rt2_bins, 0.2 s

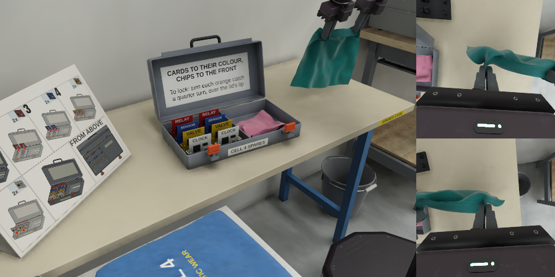R 456 -67 257, 31 7 -95, 0 -100 -7, 3. L 455 87 258, 31 -6 -95, 0 -100 7, 3. Base. Camera -432 1086 638, 73 -43 -53, -51 -86 0

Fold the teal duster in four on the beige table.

0 136 128 118 127 130 129 255 136 128 119 128 131 128 252 128 128 128
